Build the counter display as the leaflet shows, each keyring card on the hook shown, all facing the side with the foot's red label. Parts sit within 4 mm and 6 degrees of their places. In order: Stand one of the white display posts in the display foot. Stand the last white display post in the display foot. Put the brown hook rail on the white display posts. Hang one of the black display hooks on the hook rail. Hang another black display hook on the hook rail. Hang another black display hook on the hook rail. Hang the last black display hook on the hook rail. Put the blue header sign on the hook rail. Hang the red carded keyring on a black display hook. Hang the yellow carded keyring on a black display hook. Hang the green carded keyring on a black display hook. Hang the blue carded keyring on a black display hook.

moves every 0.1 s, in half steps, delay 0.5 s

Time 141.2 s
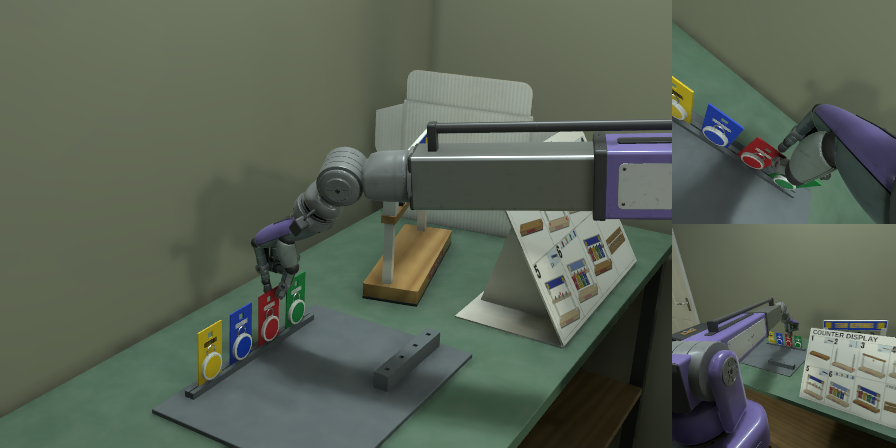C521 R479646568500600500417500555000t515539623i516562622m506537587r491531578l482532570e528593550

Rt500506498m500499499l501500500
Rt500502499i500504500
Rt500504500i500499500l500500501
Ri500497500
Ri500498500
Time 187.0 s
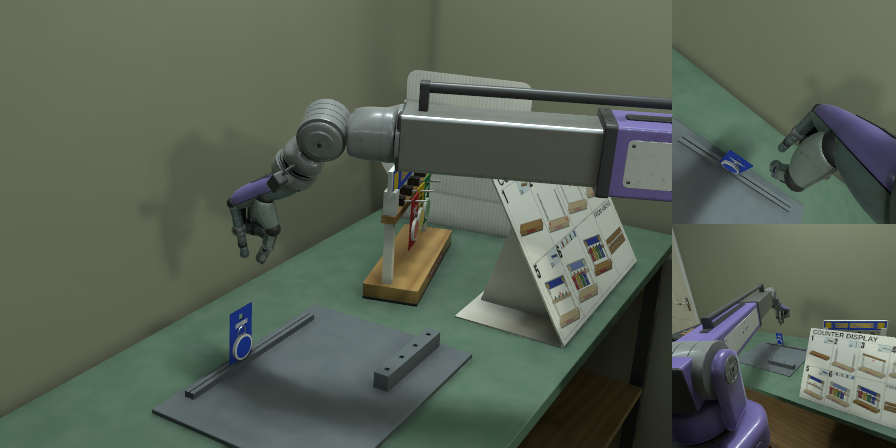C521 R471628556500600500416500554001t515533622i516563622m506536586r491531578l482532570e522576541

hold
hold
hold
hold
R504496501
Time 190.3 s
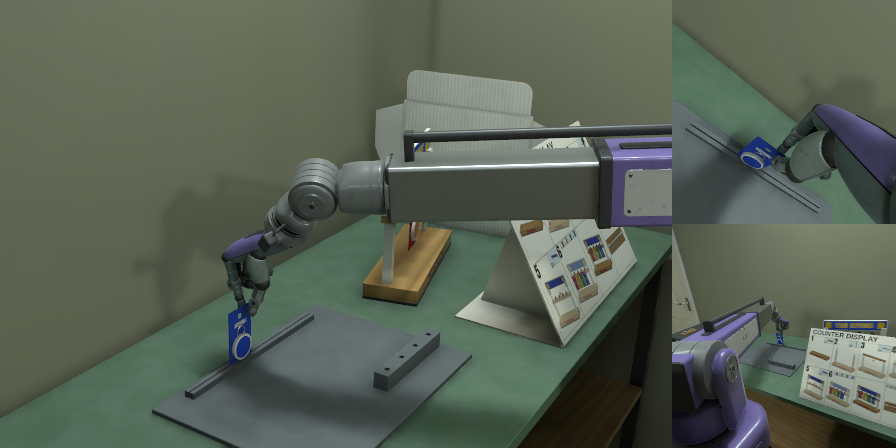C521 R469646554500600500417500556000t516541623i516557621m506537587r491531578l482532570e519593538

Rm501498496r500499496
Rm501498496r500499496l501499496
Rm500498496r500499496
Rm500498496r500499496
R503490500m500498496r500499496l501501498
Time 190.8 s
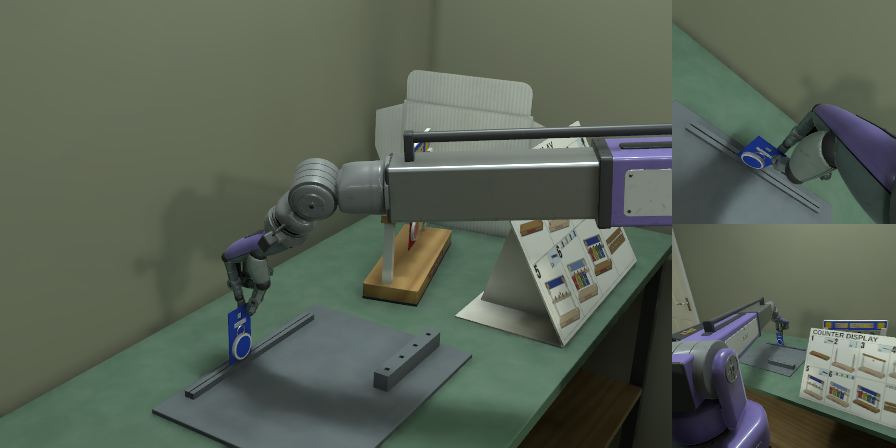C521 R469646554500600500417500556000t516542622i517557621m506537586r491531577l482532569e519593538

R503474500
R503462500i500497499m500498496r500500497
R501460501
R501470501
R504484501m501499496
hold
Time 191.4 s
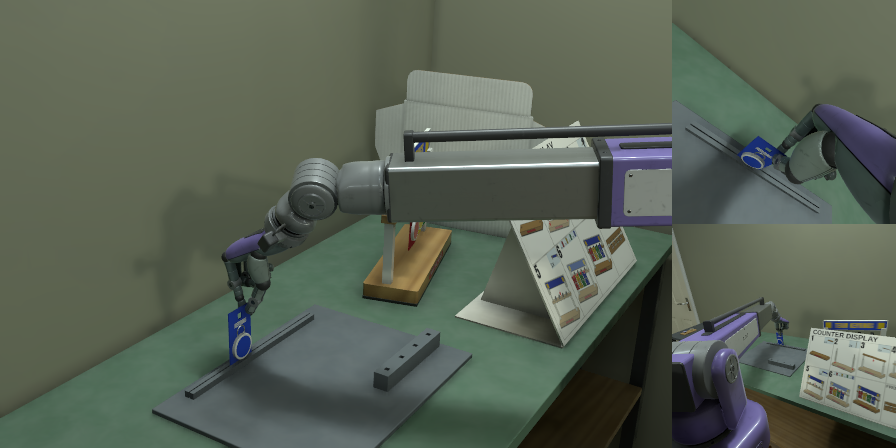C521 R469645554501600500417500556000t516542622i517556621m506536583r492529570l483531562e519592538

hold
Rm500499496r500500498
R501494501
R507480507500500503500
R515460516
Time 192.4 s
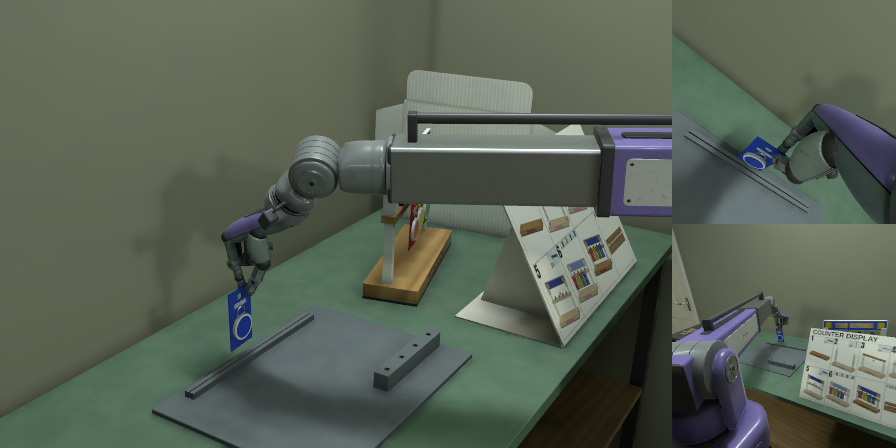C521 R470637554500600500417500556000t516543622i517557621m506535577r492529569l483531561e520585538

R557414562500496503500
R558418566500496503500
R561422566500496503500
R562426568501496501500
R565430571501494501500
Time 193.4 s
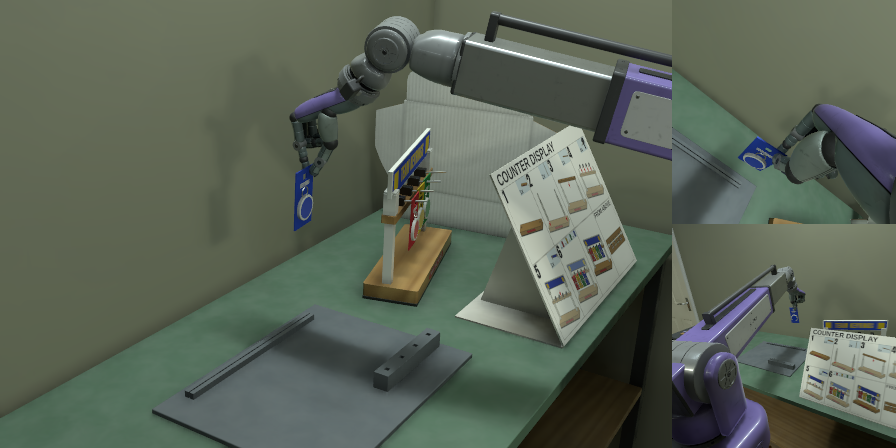C521 R494598581495600501414496551000t516543622i517557621m506535577r492529569l483531560e545553562

R578470586500494503500
R578478586500494503500
R579486588501494504500
R579494588501496504500
R579502588500496503500
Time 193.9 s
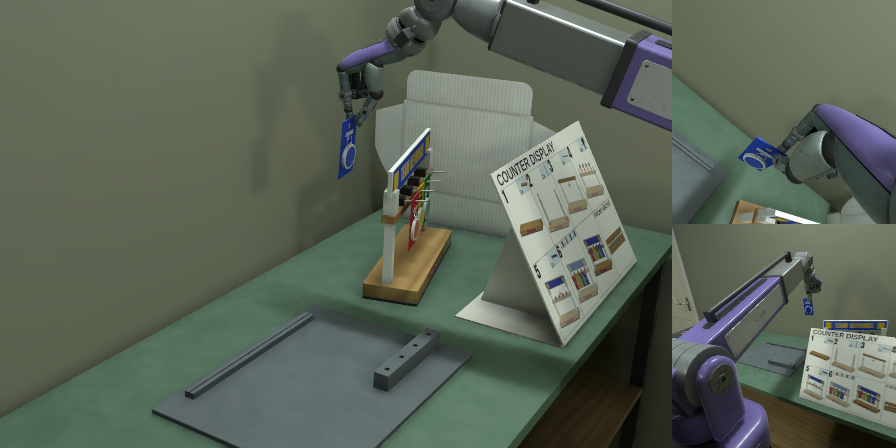C521 R511584601492600501412493546000t516543622i517557621m506535577r492529569l483531560e562542579

R578510586500494503500
R578516586500494503500
R578526586500494503500
R576536582500496503500
R572546578501496504500
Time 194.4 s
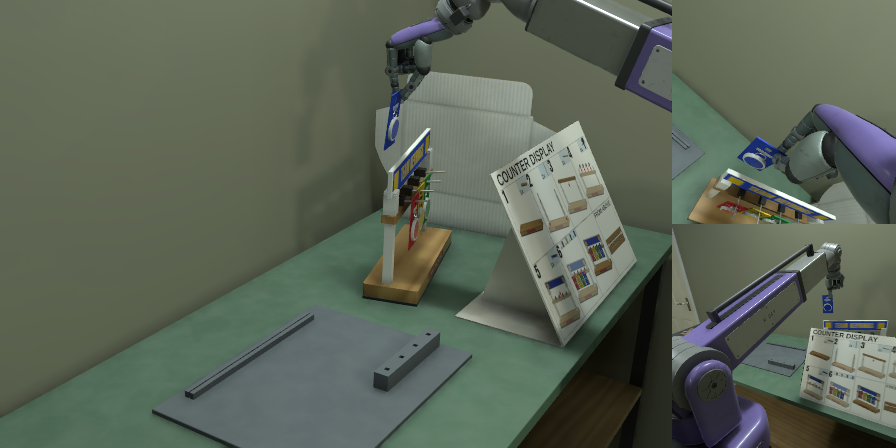C521 R530579623489599500410490542000t516543622i517557621m506535577r492529569l483531560e581539598

R569556575503496503500
R561568569501496501500
R553580560500496500500
R542592549500496500500
R530600537501498501500
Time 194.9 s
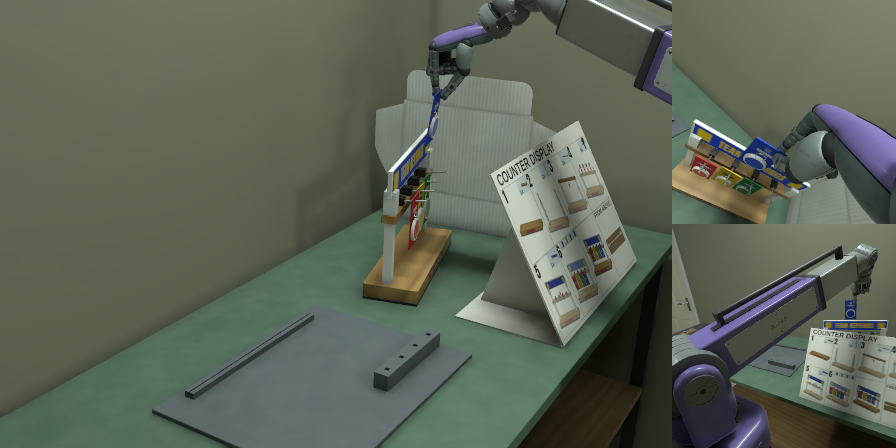C521 R549585644486599499408487537000t516543622i517557621m506535577r492529569l483531560e598545618

R505598526
R487590518
R477568511500500500500
R480544508
R489520503
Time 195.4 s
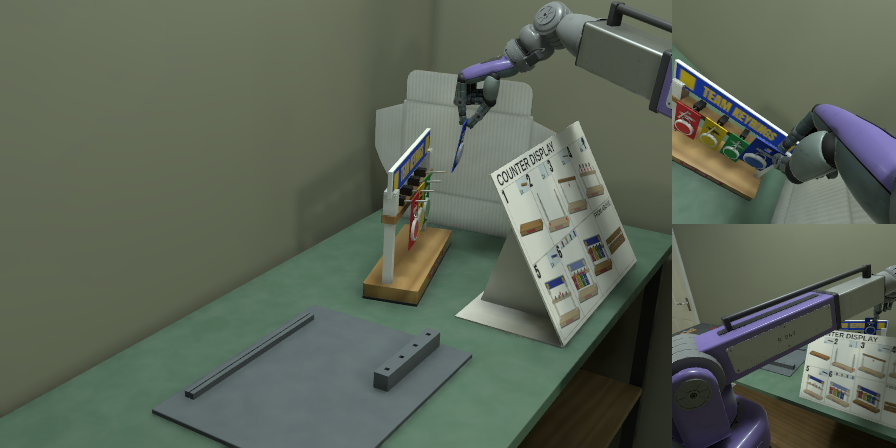C521 R564604661484599499407485533000t516543622i517557621m506535577r492529568l483531560e611561634

hold
hold
hold
hold
hold
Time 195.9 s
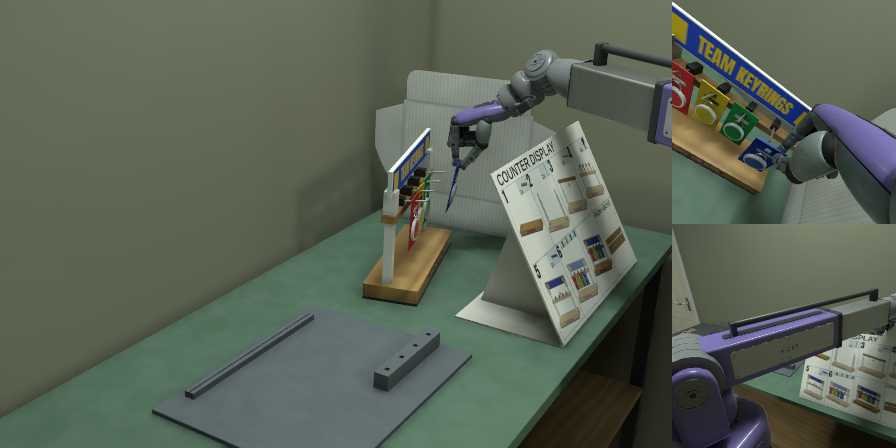C521 R561625666483599499407484533000t516543622i517557621m506535577r492529568l483531560e608579639

hold
R499498499
hold
hold
hold
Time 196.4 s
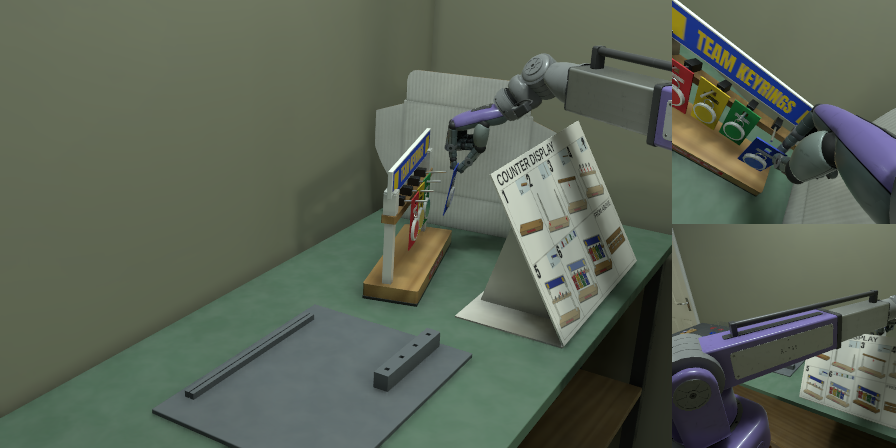C521 R561625666483599499407484533000t516543622i517557621m506535577r492529568l483531560e608580639

R493498501499502501500
R484498504500504503500
R480500505503504506500
R482500504503502509500
R482502504505502514500
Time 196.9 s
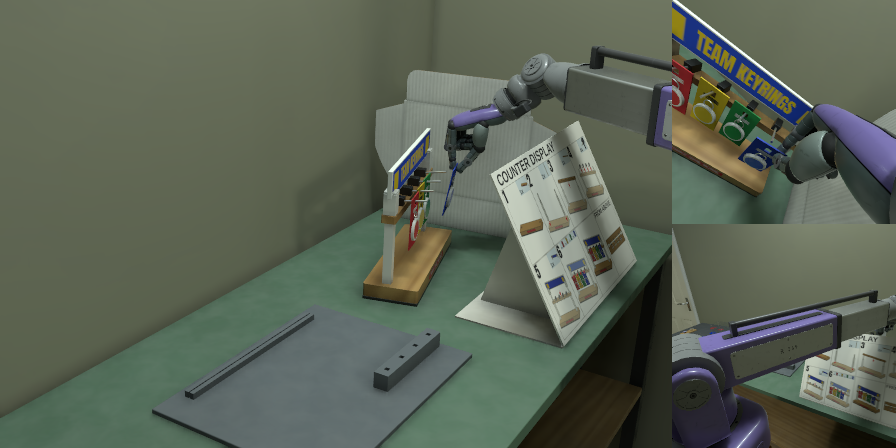C521 R561625666483599499407484533000t516543622i517557621m506535577r492529568l483531560e608580638

R483502505507500519500
R483504505508500520500
R486504505507500519500
R487506504507500516500
R491506503504500513500
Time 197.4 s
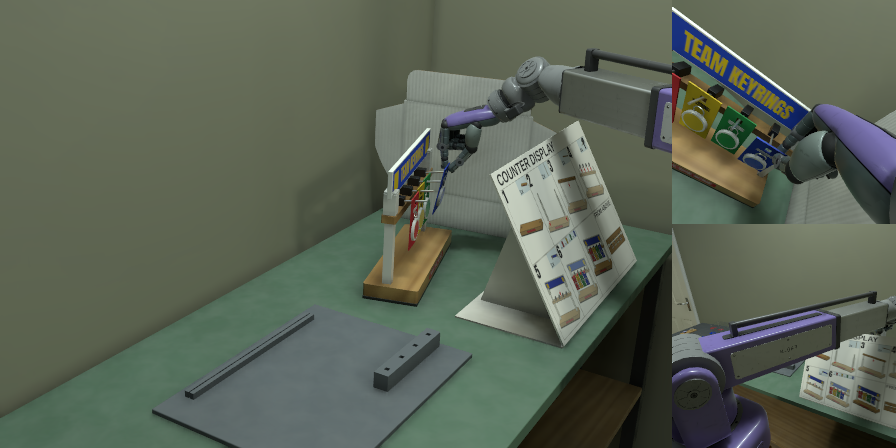C521 R557625667479598501408480535000t516543622i517557621m506535577r492529568l483531560e606581639

hold
hold
R501498499
hold
hold
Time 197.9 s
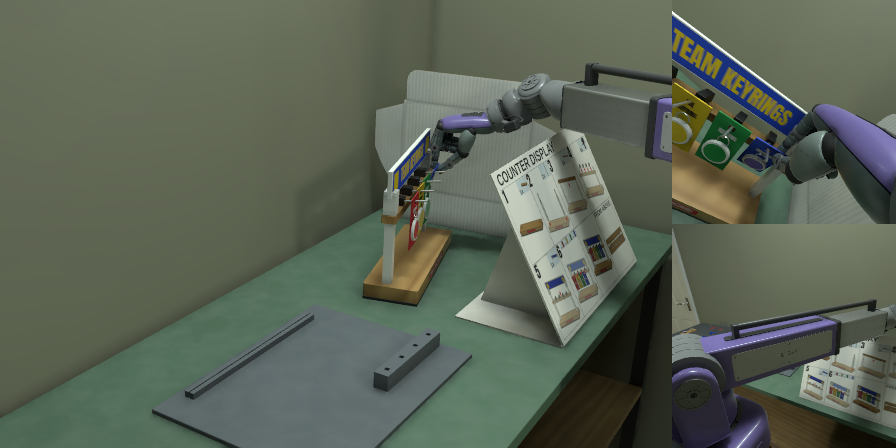C521 R552627669464593506413464533000t516543622i517557621m506535577r492529568l483531560e607587638

Rt500502499i500498499r500500499
Rt500499500i500499500m500500501r500500499l500500499
Ri500501500m500500501r499500500l499500500
Rm500500499r499500500l500500501
Rt500499500i500501500m500500499r500500501l500500501
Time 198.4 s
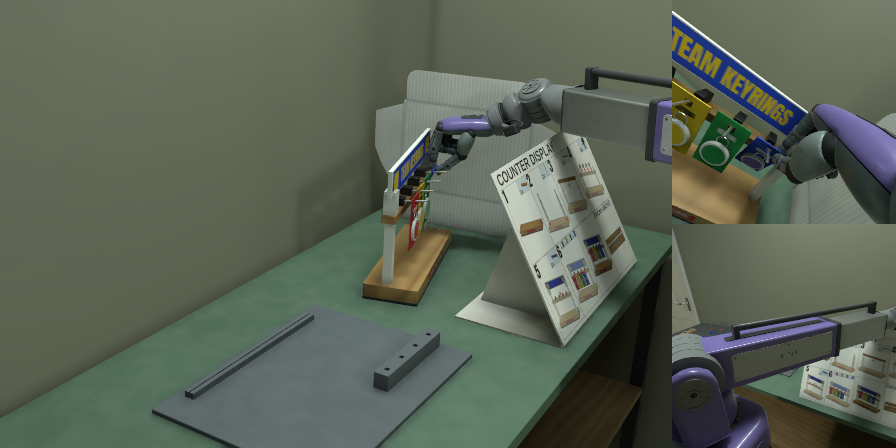C521 R551627669463592507413463533000t516543622i517557621m506535577r492529568l483531560e607589638

Ri500502501r501500500
Rt500497500i499503501l501500500
Rt500495500i499503501m500500502r500500502l500500502
Rt500493500i500503500m500501505r499500503l500500504
Rt499497500i500499500m500501506r499500504l500500506
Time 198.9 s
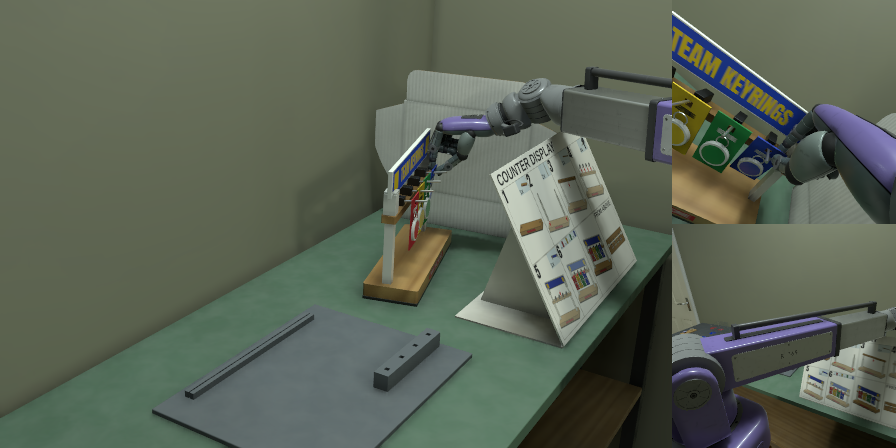C521 R551627669463592507413463533000t516541622i517558621m506535577r491529569l482531560e607589638

Rt499495500i499503500m500501506r500501503l500501504
Rt499496500i499503500m500501505r500501503l500502504
Rr500501503l500501502
Rt500498500r500501503l500501502
Rm500500501l500500502
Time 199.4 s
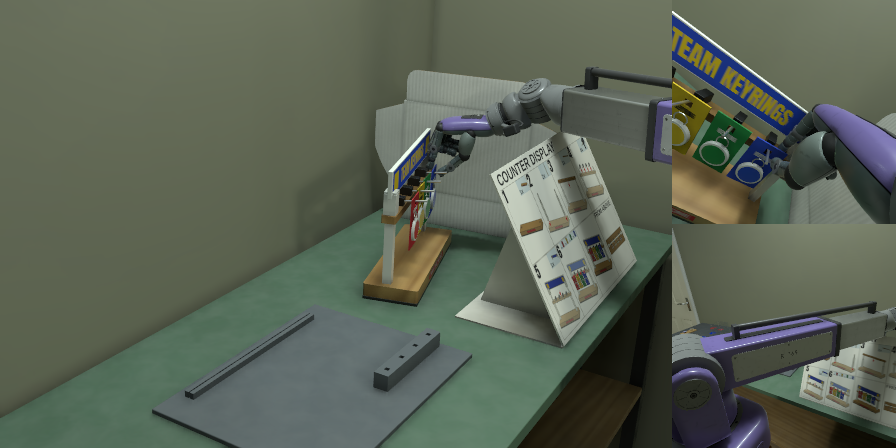C521 R551627669463592507413463533000t516535622i516562622m506535580r492529572l482531563e607589638

Rl500500503
hold
hold
hold
hold
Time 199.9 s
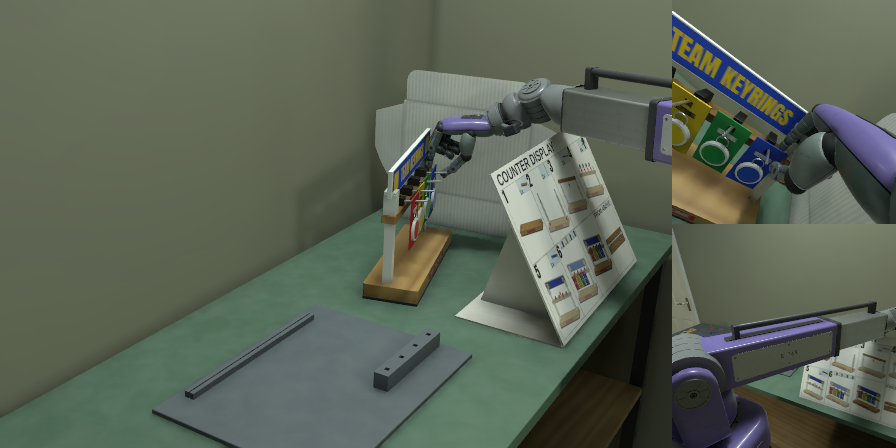C521 R551627669463592507413463533004t515531622i515565622m506536586r492531577l482532568e607589638

hold
hold
hold
hold
hold
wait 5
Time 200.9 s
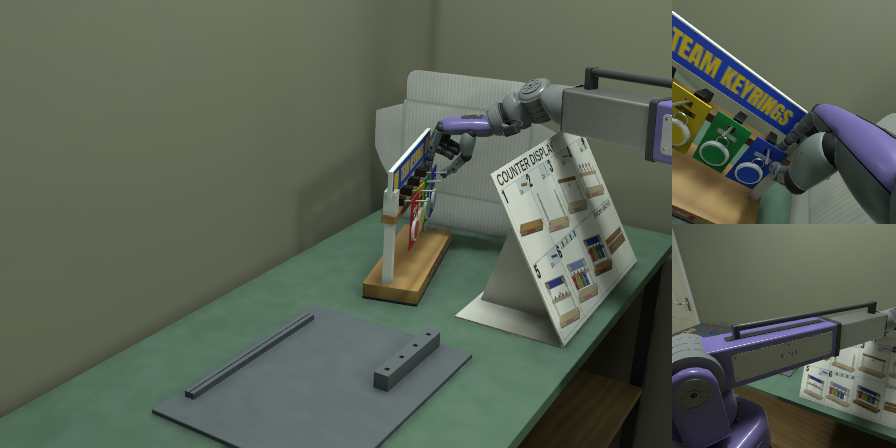C521 R551627669463592507413463533004t515531622i515565622m506536587r492531578l482532570e607589638

hold
hold
hold
hold
hold
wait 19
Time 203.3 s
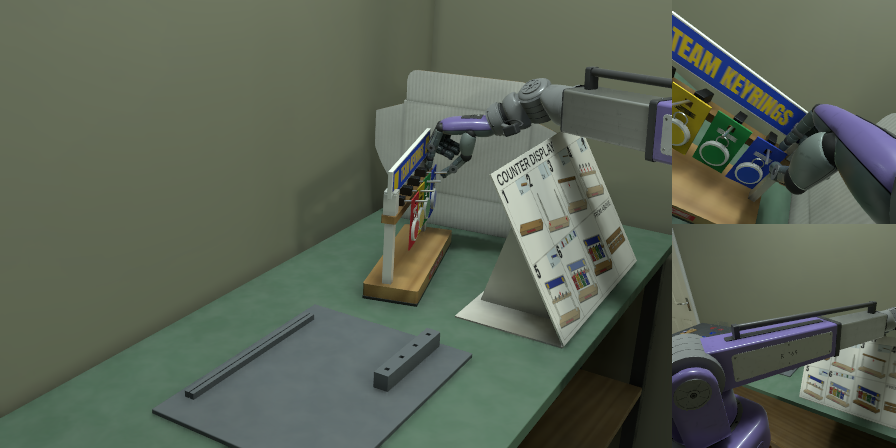C521 R551627669463592507413463533004t515531622i515565622m506536587r492531578l482532570e607589638

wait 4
R507482496t500501500i499504501
R514464495i500501500
R517450495i500499500
R514444492500504500500i500497500
R505438482500516497500i500499500
R496438467499528493500i500499500
R488446459497536491500t500504499i500498500m500500499r500500499
R487458457496538490500t500500501i500499500m500500501r499500500
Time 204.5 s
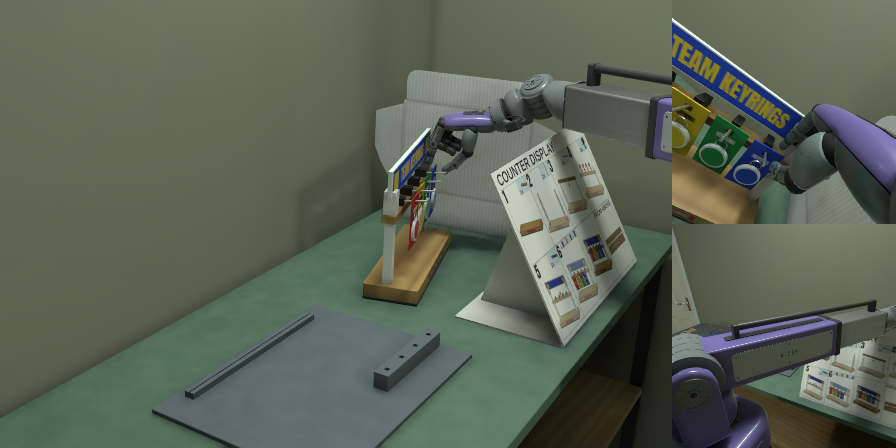C521 R552624669463592507413463533005t515531622i515567623m506536587r492531578l482532570e608586637

R487470457496538490500t500499500m500500501
R487474457497540491500
R485480456496540493500t500499500
R484484457494538491500
R485490459494538491500
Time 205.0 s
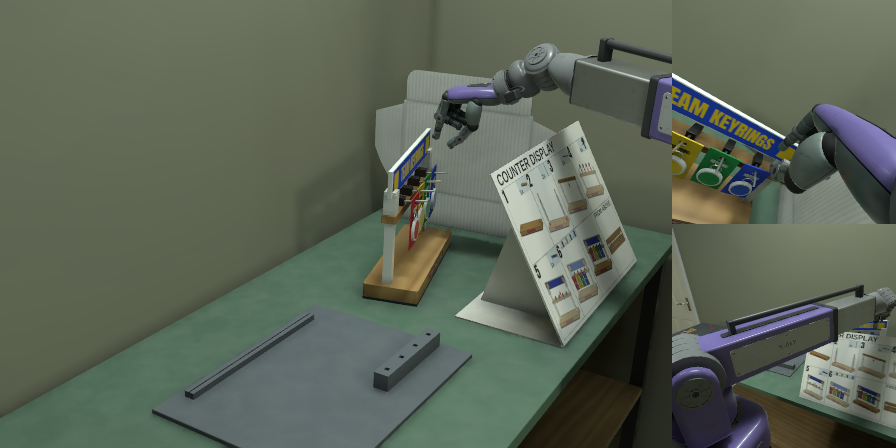C521 R553610663468594511419466548003t515532622i515564622m506536586r492531578l482532570e607573626

R488492459493538493500
R488494459493540493500
R487498460493540493500
R487502460492538494500
R487504460492538494500
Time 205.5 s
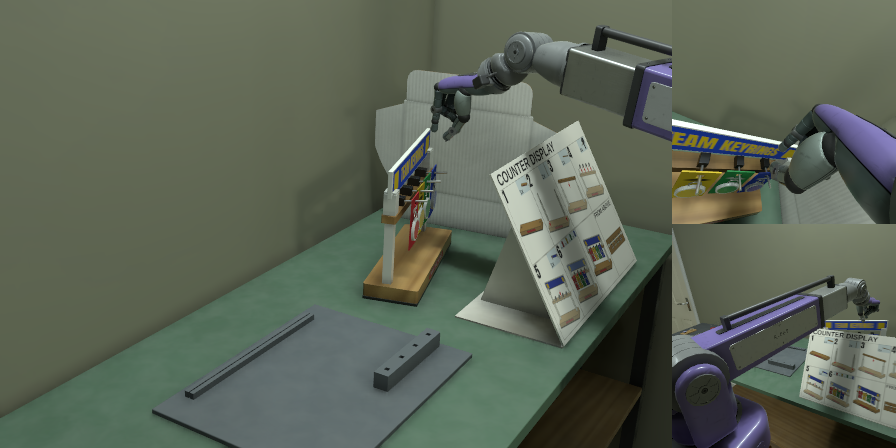C521 R550604653480597516438475574003t515532622i516564622m506536587r491531578l482532570e596565607

R488506459490538496500
R488510459490540496500
R488514459490540496500
R487518460489538497500
R488526462489538497500
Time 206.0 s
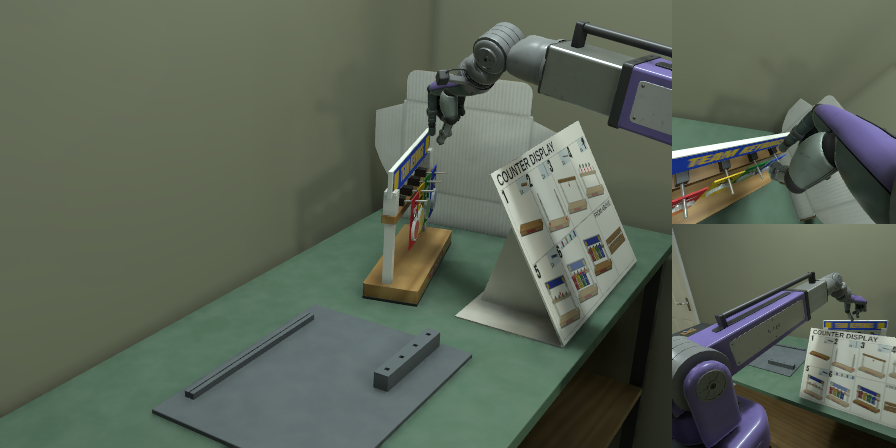C521 R547603643490598515465482592003t515532622i516564622m506536587r491531578l482532570e583562594

R489534460489538497500
R489542463489538497500
R489550463489536500500
R495548474492526500500
R497540483494514500500
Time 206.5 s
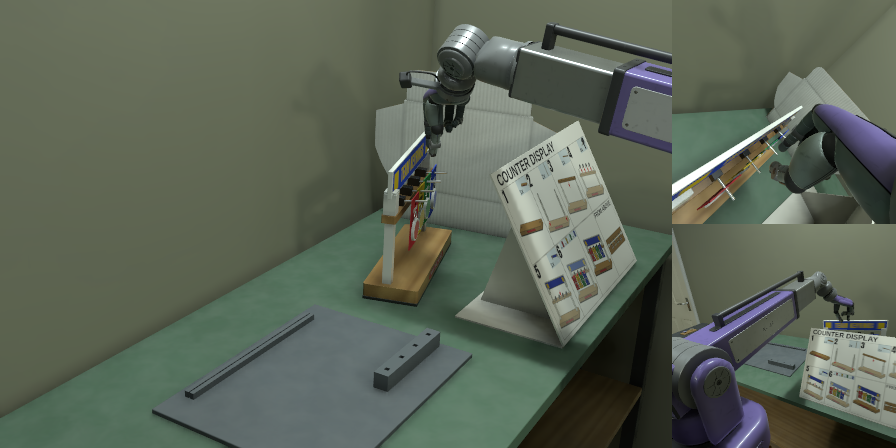C521 R543606632497600509498490600003t515532622i516564622m506536587r491531578l482532570e570562586

R500522494497506500500
hold
hold
hold
hold
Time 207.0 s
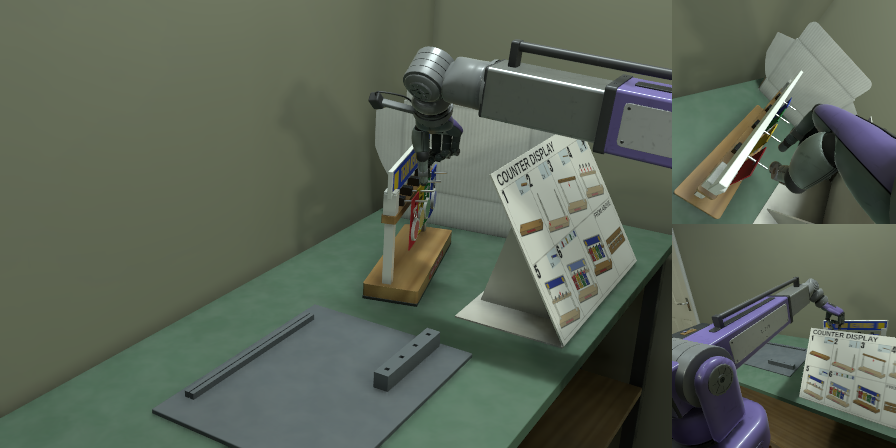C521 R540617623500600502529499596003t515532622i516564622m506536587r491531578l482532570e558569582

hold
R504498501
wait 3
R503512500
R506526500
R506530500
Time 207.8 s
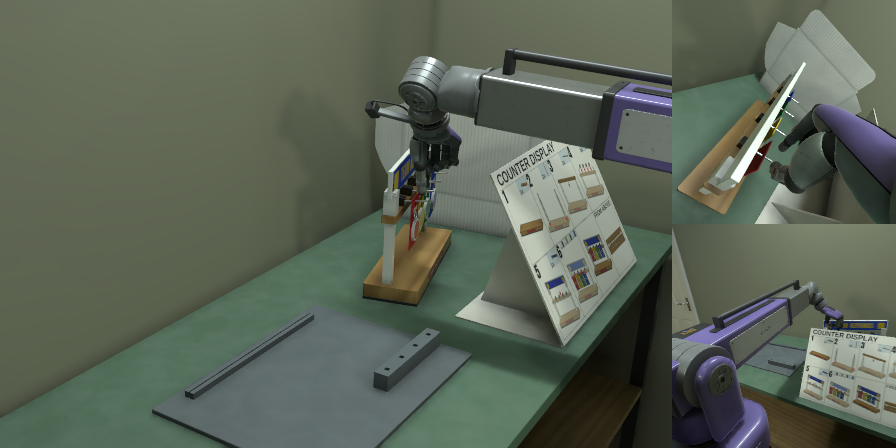C521 R540620622500600500531500595003t515532622i516564622m506536587r491531578l482532570e557571582

R503526500
R496516501
R491506503
R491500503
R493498504
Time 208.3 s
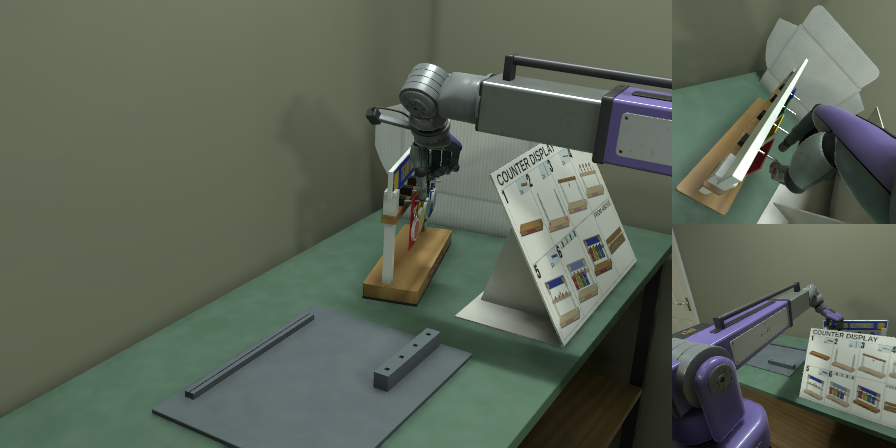C521 R541624622500600500531500595003t515532622i516564622m506536587r491531578l482532570e557573582

hold
hold
hold
hold
hold
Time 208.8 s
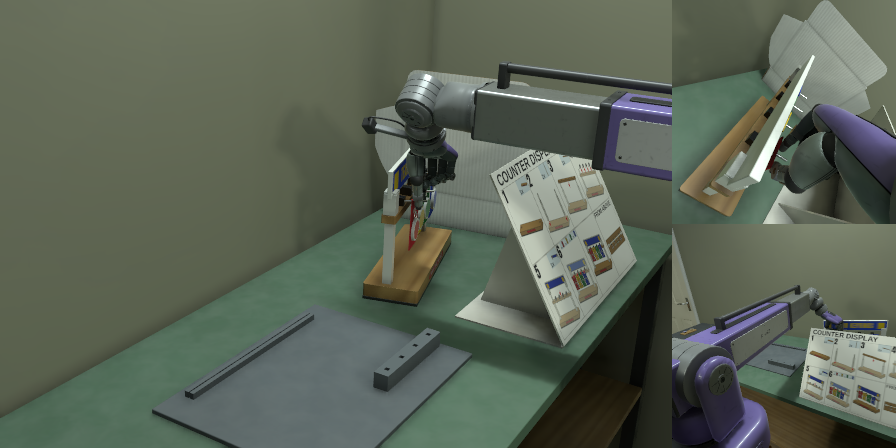C521 R539627623500600500531500595003t515532622i516564622m506536587r491531578l482532570e556577582

hold
hold
hold
R507488499t500498500i500502500
R514476497500498500500t500495500i499505501
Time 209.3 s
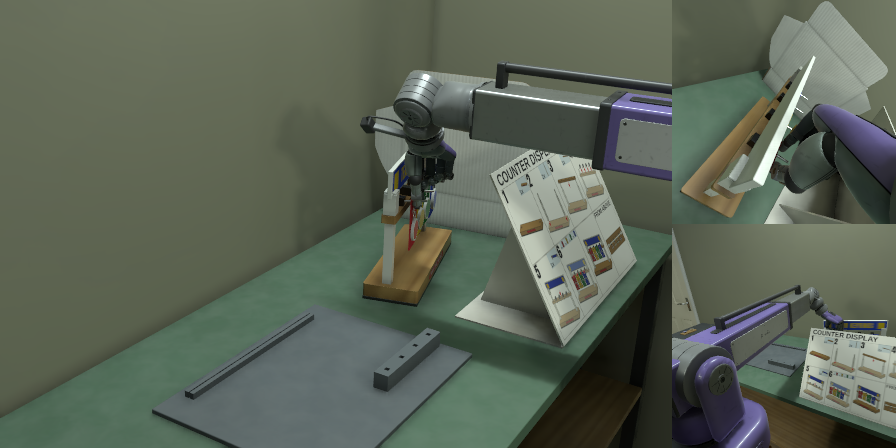C521 R538627623500600500531500595003t515532622i516564622m506536587r491531578l482532570e555577583

R518466502501490501500t500492500i499508501
R518464510506482503500t500490500i499509500
R519472517508472503500i500507500
R521482522510466504500
R525488523510462504500
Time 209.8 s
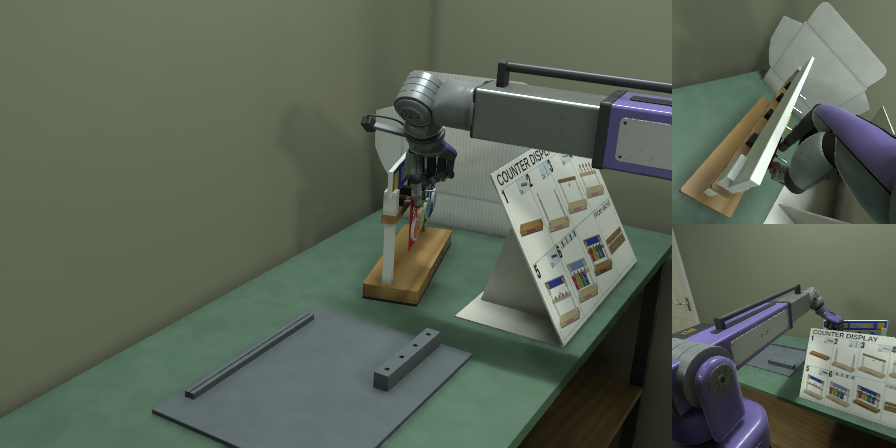C521 R539625623500600500531500595006t515530622i515566623m506536587r491531578l482532570e556575582

R525490523511462506500m500500499
R525490523511462506500
R524490524511462506500
R525488526511462506500
R525488526511462506500
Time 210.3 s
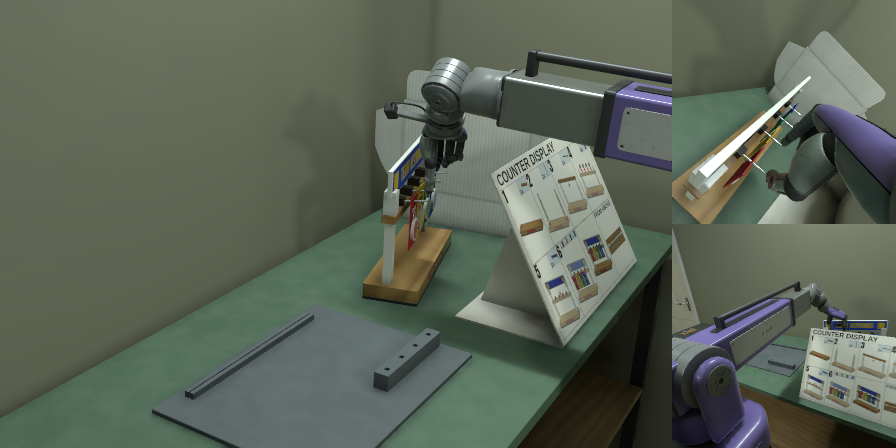C521 R543619627497600506510495599020t515520622i515575623m506536587r491531578l482532570e565572582

R526488525511462506500
R526490525511462506500
R525490526511462506500
R524490524511462506500
R524490524510462504500
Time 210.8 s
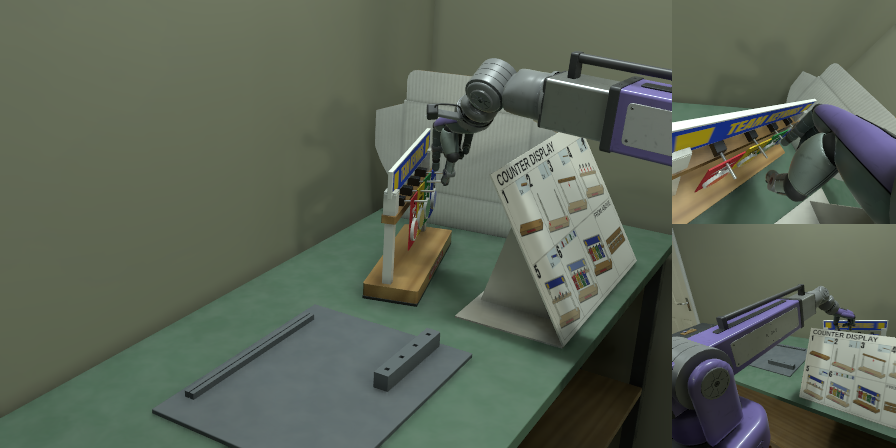C521 R549617633490599513477485596021t515520622i515575623m506536586r491531578l482532570e582572585

R526490525510462504500
R525490526511462506500
R525490526511462506500
R525490526510462504500
R524490524510462504500
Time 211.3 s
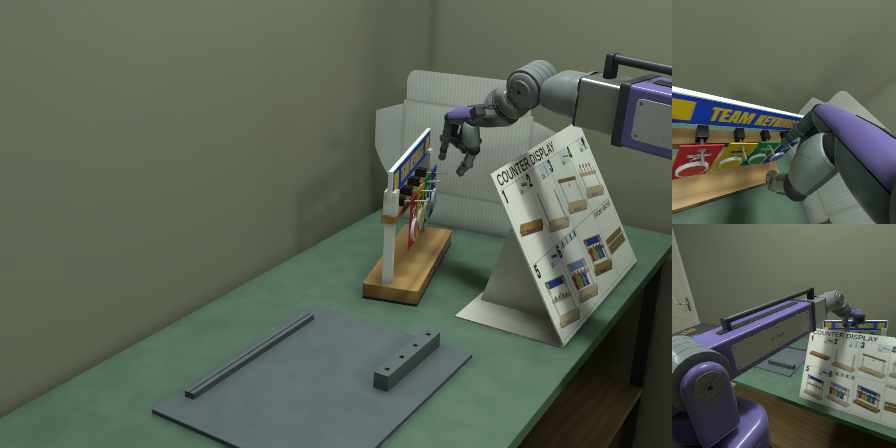C521 R554614639481597517447475581021t515520622i515575623m506536586r491531578l482532570e598574591

R519492520510468504500
R515494516507476504500
R510496510503486503500
R504496504501494501500
hold
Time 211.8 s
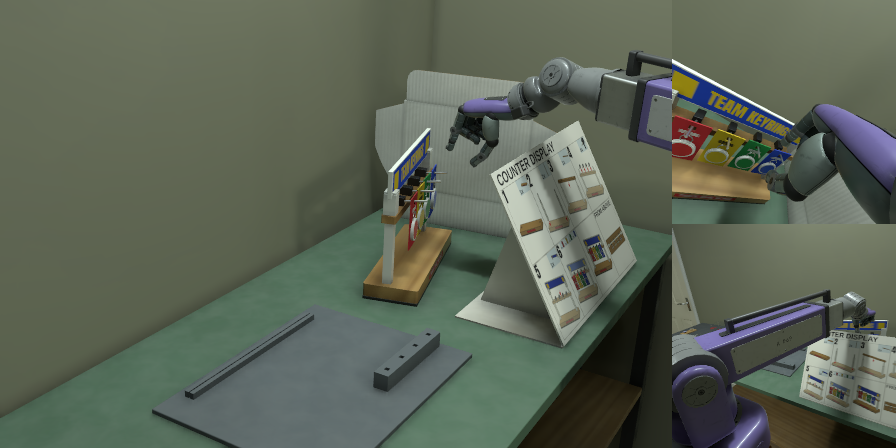C521 R560612646471594518425466557021t515520622i515575623m506536586r491531578l482532570e611575602

hold
R501500499
hold
hold
R500500497
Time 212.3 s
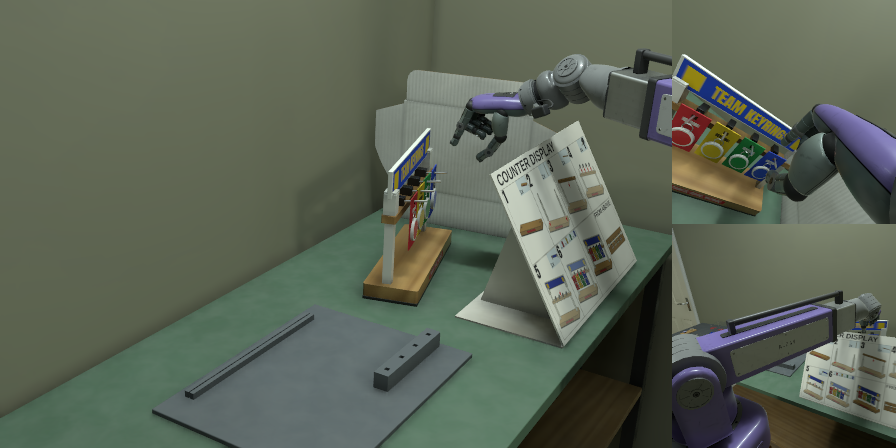C521 R562611649466593518418462543021t515520622i515575623m506536586r491531578l482532570e616575610

R500502497
hold
hold
hold
hold
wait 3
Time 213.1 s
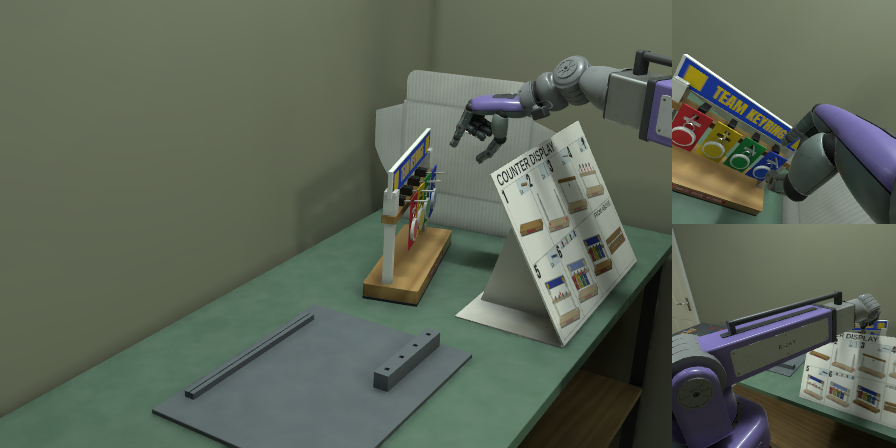C521 R562611649467593518418462543021t515520622i515575623m506536586r491531578l482532570e616576609

hold
hold
hold
hold
hold
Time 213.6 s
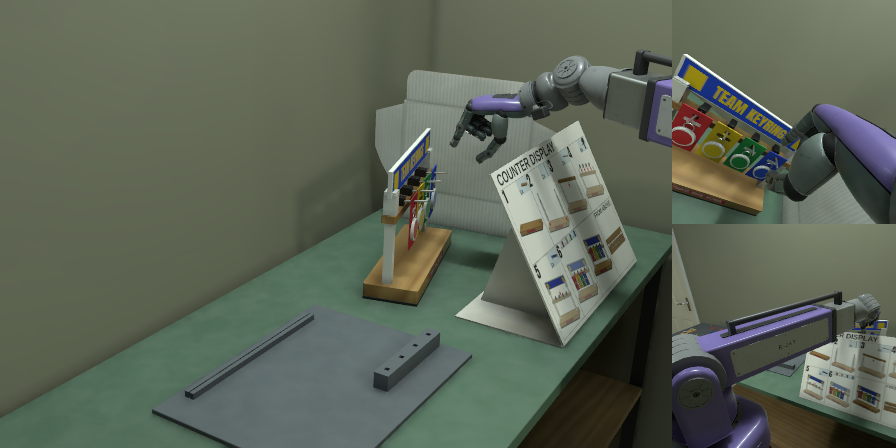C521 R562611649467593518418462544021t515520622i515575623m506536586r491531578l482532570e616576609

hold
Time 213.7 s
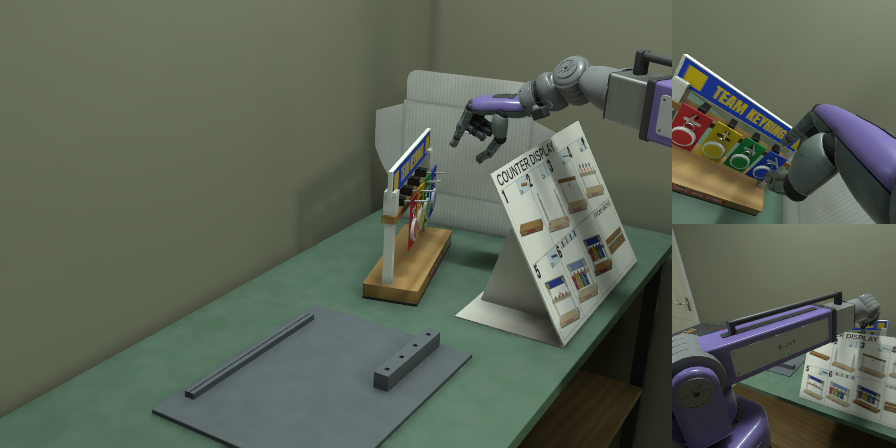C521 R562611649467593518418462544021t515520622i515575623m506536586r491531578l482532570e616576609

hold
hold
hold
hold
hold
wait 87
done
